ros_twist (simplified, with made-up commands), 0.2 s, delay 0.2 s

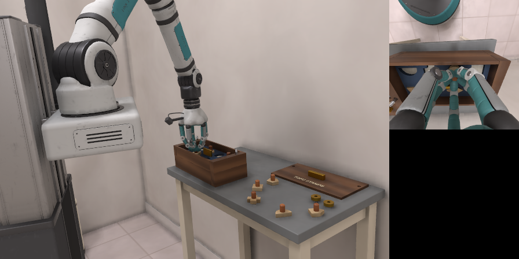R 370 362 99, 0 0 -100, 59 81 0, 10, tips 0 -11 146, 11 -4 147, 8 11 147, -8 11 147, -11 -4 147. Base. Camera 136 -840 463, 19 95 -24, 97 -21 -8

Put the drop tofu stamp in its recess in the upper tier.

twist: {linear: {x: 0.000, y: 0.000, z: -0.008}, angular: {x: 0.00, y: 0.00, z: 0.00}}
gripper: {position: 0.000}
thumb: {thumb_x: 0.000, thumb_y: 0.000, thumb_z: 0.000}
index: {index_x: 0.000, index_y: 0.000, index_z: 0.000}
middle: {middle_x: 0.000, middle_y: 0.000, middle_z: 0.000}
ring: {ring_x: 0.000, ring_y: 0.000, ring_z: 0.000}
little: {little_x: 0.000, little_y: 0.000, little_z: 0.000}
cmd_vel: {linear: {x: 0.000, y: 0.000}, angular: {z: 0.00}}
